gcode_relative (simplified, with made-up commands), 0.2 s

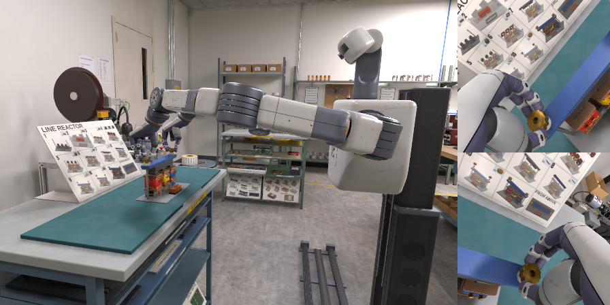R 747 -119 1025, -1 0 -100, 96 -27 -1, 21, tips 15 30 124, 23 65 125, 6 66 125, -10 40 59, -21 39 54. L 749 92 1027, -1 0 -100, -94 34 1, 20, tips 14 -30 123, 24 -65 124, 5 -65 124, -10 -40 59, -21 -40 54. Base. Camera 277 977 1223, 20 -96 -18, -98 -21 2

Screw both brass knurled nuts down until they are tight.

T1 G91 G1 X0.0 Y0.9 Z0.1 A0.4 B0.0 C-16.9 S6.2
T1 M100 (ring) 0.1 0.9 -0.7
T1 M100 (little) -0.5 1.1 -1.3
T2 G91 G1 X0.3 Y-0.2 Z0.1 A0.2 B-0.2 C-16.8 S5.6
T2 M100 (thumb) 0.8 -1.5 -0.6
T2 M100 (ring) 0.1 -0.9 -1.4
T2 M100 (little) -0.3 -0.3 -1.5
